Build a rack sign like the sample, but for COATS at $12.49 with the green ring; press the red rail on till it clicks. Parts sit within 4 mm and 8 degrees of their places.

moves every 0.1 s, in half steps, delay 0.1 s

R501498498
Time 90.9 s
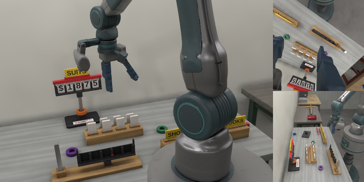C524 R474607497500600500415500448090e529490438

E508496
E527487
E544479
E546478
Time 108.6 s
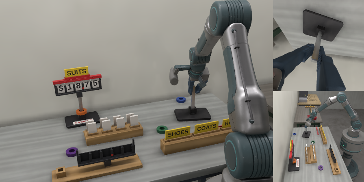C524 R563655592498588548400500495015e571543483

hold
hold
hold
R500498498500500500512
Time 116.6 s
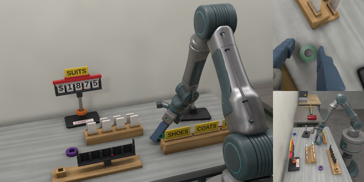C524 R521685547458588523548500588068e560546484

R501498497500500500460
R499498498500498500460
R499496498502500499490
R501498497502500499490
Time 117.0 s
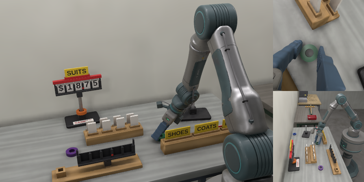C524 R521685547457587523548500588049e560546484

R500498496500500500490
R499498498
hold
hold
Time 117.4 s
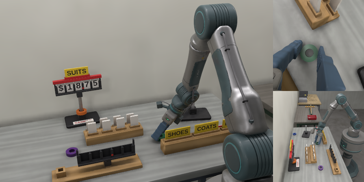C524 R521685547457587523548500587049e560545484

hold
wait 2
R501480497
R505460502502502499500
R520438516504506495500
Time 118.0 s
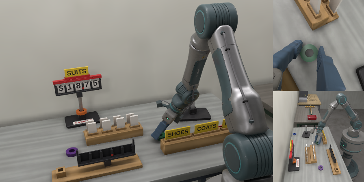C524 R521682547457587524549500587049e560545483

R535428533508512489500
R549426550510518485500
R558432559513522483500
R560440560514522484500
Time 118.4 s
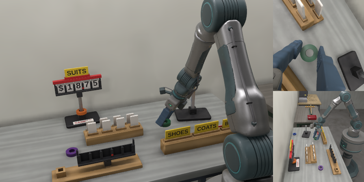C524 R529668556467589532556491582049e563538475

R557446556512522485500
R556450554511522488500
R555448554510522490500
R557444557503522498500
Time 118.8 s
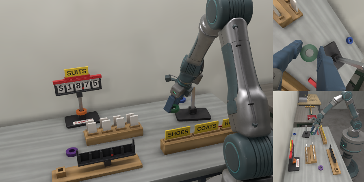C524 R541657568481588544567479571049e566535470

R561440559496520508500
R563440562492516515500
R562438563491514520500
R560438561489514520500
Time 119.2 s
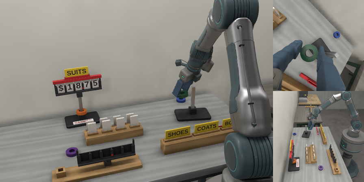C524 R553645581481588543577486562049e571536472

R557444559491512519500
R553462555493510515500
R548484550496506512500
R530508530498504506500
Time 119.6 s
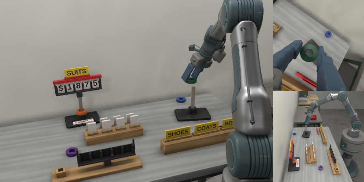C524 R565636594473588539583501556049e578540479

R514524512501502503500
R500522500
R499514497
hold
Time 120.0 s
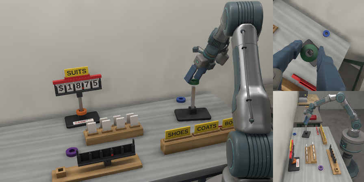C524 R568640597471588539583503555049e580544484

hold
hold
R498506496
R498516496
R498520496502500501500
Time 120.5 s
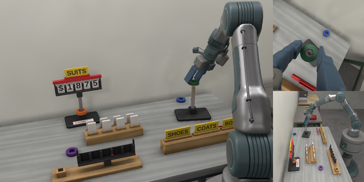C524 R568641597471588539583502555049e580545485

R499516497
R499520497
R499530497
R499544497
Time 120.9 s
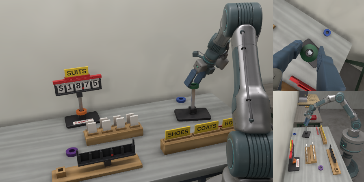C524 R568646597471587540583503555049e581546486

R499554497
R500560500
R499562497
R499562497
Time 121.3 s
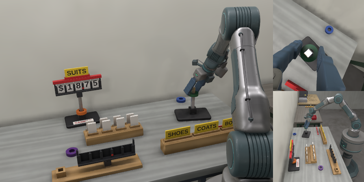C524 R568658597471587539583503555049e581550490

R499558497
R499548497
R499532497
R499518497
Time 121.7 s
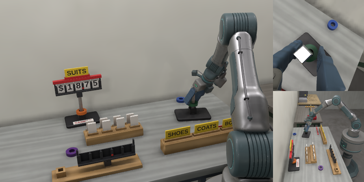C524 R568670597471587539583503555049e581555495

R499508497
hold
hold
hold
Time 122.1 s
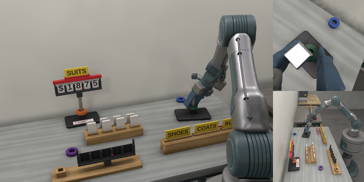C524 R568673597471587540583502555049e581556497

R499498497500500500515
hold
hold
hold
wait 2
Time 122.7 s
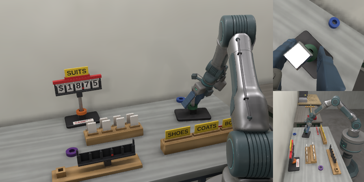C524 R568674597471587539583502555064e581557497

R503488495
R511474490
R517456480
R520440472
R519424460503494495500
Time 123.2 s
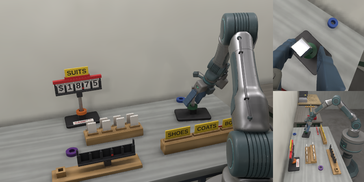C524 R570669596471587540583502555064e582553494

R516406441504482486500
R506404430510468475500
R493418427514458465500
R477440430514452461468
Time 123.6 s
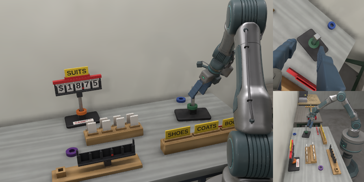C524 R573651585474588540576492565064e582541479

R465454435516448460500
R458468437515448461500
R453478438514448462500
R452488443512446464500
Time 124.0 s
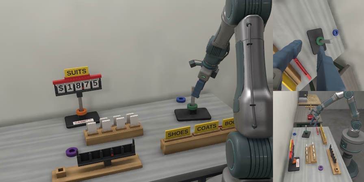C524 R567641572485589543542466584038e576531463

R448494447512446464500
R447498451512446466500
R445498452511444468500
R445500452508442471500
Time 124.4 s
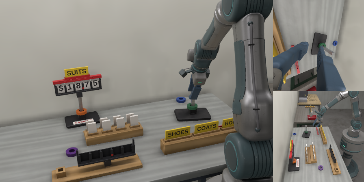C524 R556640561491588547496453588032e572527453

R446502452505442472500
R447504453503442474500
R446504454504440476500
R446502452505440478500
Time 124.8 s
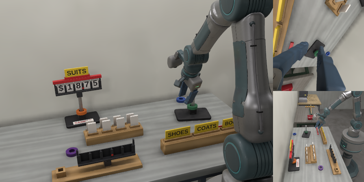C524 R545641551489588547451454574032e569525447

R448502453506440477500
R448504453507440477500
R447504456507440475500
R448502456507440475500
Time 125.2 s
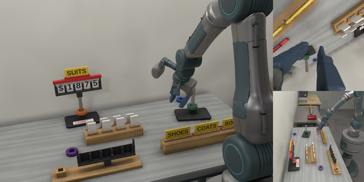C524 R534642542484588545417463542032e568524442

R447502455507438478500
R448502453508438480500
R448502455510440479500
R447502453512440479500
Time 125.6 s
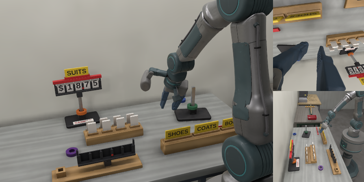C524 R523643533480588543402478499032e567523439

R445504452511440478500
R445504453509438479500
R446504452508438480500
R446504451506438483500
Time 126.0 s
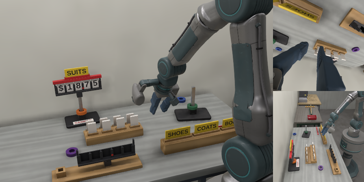C524 R511644523476588540411496455032e565523437

R443504447502438485500
R440504447499436486500
R440504447498436486500
R439504445493436487500
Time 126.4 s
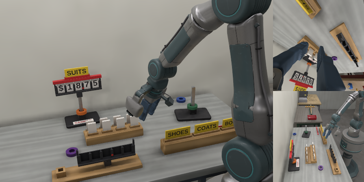C524 R500645513471591530440507421032e562523436

R438504440492434489500
R434504438491434493500
R430506434490436494500
R432512435489440496500
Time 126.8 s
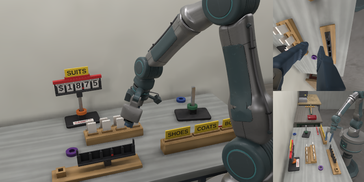C524 R486647501469594512484507402032e557525439

R436522440490446498500
R451532455492458499500
R470536471494472501500
R487530485496486501500
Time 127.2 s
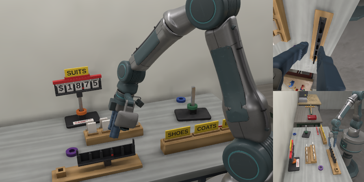C524 R473652489471596494522501403032e547528444

R498518493
R502508499
hold
hold
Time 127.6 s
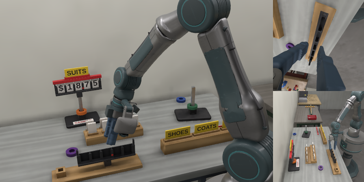C524 R471657487471595491529499404032e544530447

hold
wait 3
R504498501
hold
R504498499
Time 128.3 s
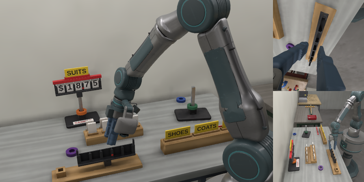C524 R471657487471595491528499404032e544530447

hold
hold
R502516501
R501536502502500501500
R499550502
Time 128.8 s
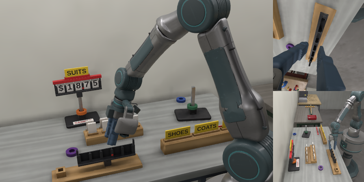C524 R472658487471595491528499404032e543530448

R499546502501498502500
R501536502
R503524503
R501514502
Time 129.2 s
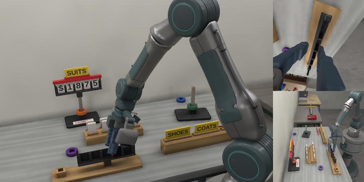C524 R471668488470595491529500404032e538534452

R502508501
hold
hold
R502498499500500500468
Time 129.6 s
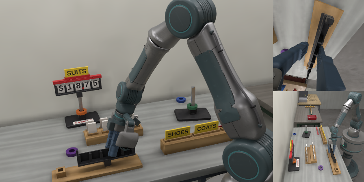C524 R471671489470595491529500404032e537535454

hold
hold
hold
hold
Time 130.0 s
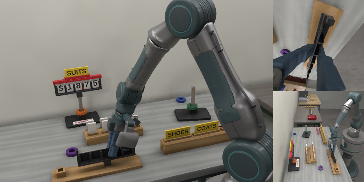C524 R471671488470595491529500404014e537535454

hold
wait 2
R502478501
R502460501
R507442504502502501500
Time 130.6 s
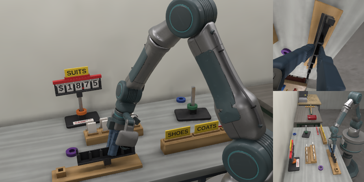C524 R471668489471595491529500404014e537535453

R517436513506502502500
R539434539512504502500
R561442562520506504500
R573454576528510504500
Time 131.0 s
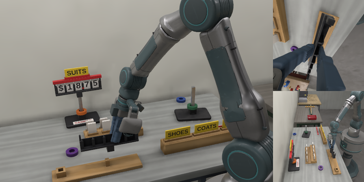C524 R476656494469595497527506404014e545530447

R578464582535510502500
R579470584536512498500
R581472585537512496500
R581470586535512494500
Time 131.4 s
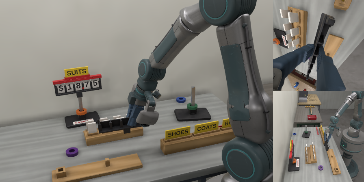C524 R492648511469592522520529406014e557525442

R582470584531512492500
R582470584521512491500
R581472582512510493500
R583472581508510494500
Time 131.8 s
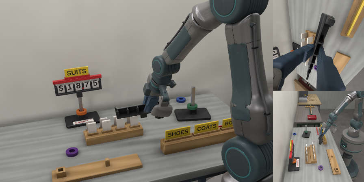C524 R509643529475588540515545412014e563524440

R584472580506510493500
R582470580506510493500
R581470580506508493500
R580470581505508493500
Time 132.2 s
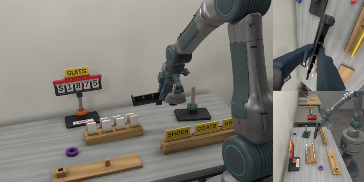C524 R526637546481587545511547412014e566524444

R581472580501508494500
R580472576490506496500
R578472575480504501500
R575474571471502506500
